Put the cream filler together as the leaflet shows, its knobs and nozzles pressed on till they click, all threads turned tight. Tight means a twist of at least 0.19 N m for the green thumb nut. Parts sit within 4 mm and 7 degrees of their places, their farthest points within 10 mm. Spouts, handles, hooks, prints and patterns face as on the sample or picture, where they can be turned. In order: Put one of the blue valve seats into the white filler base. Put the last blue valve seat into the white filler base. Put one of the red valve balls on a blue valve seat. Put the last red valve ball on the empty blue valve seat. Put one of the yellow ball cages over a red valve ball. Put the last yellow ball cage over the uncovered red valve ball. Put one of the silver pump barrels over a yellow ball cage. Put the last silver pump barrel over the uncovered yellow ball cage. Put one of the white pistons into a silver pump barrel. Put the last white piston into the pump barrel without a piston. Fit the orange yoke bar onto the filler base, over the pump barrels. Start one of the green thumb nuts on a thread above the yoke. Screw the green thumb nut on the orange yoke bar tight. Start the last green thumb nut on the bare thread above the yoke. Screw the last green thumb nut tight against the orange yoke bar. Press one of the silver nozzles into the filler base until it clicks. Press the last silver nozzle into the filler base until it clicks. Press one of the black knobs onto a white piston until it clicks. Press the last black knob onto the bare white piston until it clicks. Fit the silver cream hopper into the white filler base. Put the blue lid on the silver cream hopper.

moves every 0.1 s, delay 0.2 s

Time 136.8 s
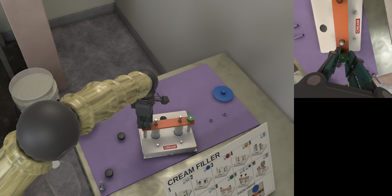C551 R499746423500600501478501402024e454624331

R500500500499550500500
R500500500499550500500e472491528
R500500500499550500500
R500500500499549500500e472494529
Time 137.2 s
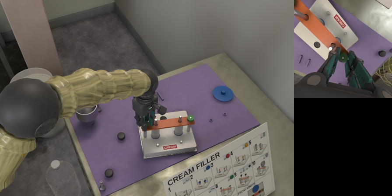C551 R499746423499600501419500442024e444619341

R500500500499546500500
R500500500499529500500
hold
hold
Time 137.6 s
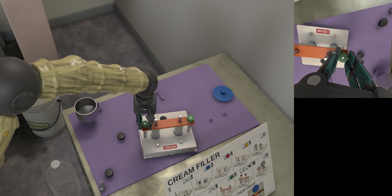C551 R499746423500600501400500507024e432616352

hold
R500500499500500500511
hold
R500500500
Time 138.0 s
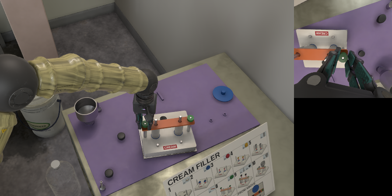C551 R499746423500600501401500510024e431616354

hold
R500493500499496500500
R500480500500490500500e501494487
R499478500500476500500e508494477
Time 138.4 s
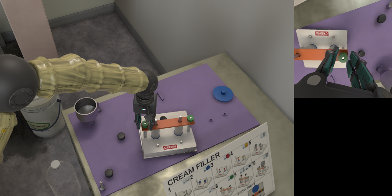C551 R499746423500600501400499510035e431616354

R499487500500459500500e520499471
R501498500500449500500e529505470
R501501500500446500500
R499500500500446500500e532512470
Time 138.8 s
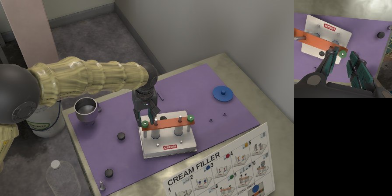C551 R499739423500600501406500465035e435614346

R499499501500445500500
R500500501500445500500
R500501501500446500500e530517474
R499500500500446501500
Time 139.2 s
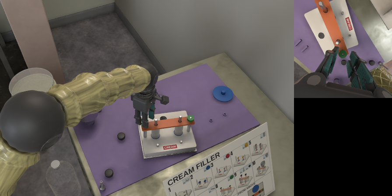C551 R499739423500600501462501408035e448619333

R499499500500445501500
R499500500500446500500e526521479
R499500501500446500500
R500500500500446500500e523523482
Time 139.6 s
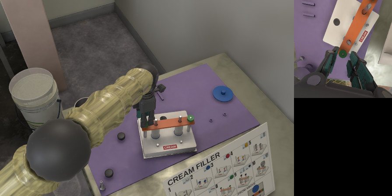C551 R499739423500600501542501409035e460627322

R500500500500446500500
R499500500500446500500
R499500500500445500500e519522487
R499500500500445500500
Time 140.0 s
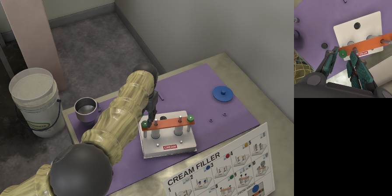C551 R499739422500600500595500469035e470636315

R500501500500446500500e516522490
R500500500500446500500
R499500501500445500500
R499500501500445500500e512519493
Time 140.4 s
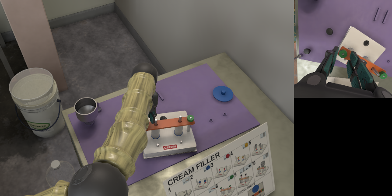C551 R499739422500600500588500548035e477645309

R499500500500445500500
R500500499500447500500e511518494
R500500500500447500500
R500500501500447500500e509517496
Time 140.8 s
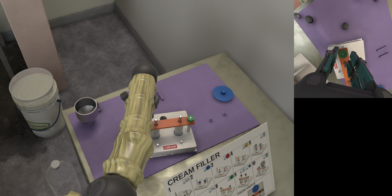C551 R499739422500600501524499597035e482653306

R500500501500448500500
R499503500500456500500
R499512500500473500500e506513500
R499517500500488500500
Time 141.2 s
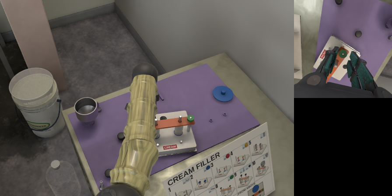C551 R500739422500600501449499586035e486660304

R500515500
R500509500
R498503500500500500500
hold
